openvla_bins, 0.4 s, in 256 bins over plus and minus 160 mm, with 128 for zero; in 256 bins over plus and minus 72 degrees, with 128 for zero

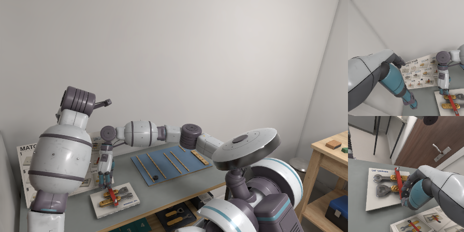R -339 345 1206, -3 91 42, -10 41 -91, 19, tips 21 37 153, 34 76 155, 9 76 154. L -381 70 896, -14 79 60, 70 51 -51, 119, tips 22 14 152, 30 -130 154, 6 -130 154. Base. Camera 884, 3 -92 -40

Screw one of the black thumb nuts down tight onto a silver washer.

128 128 127 125 189 155 9 128 130 128 128 126 128 128 127 128 128 128 128 128 128 128 255 128 128 128 128 128 128 128 128 128 128 128 128
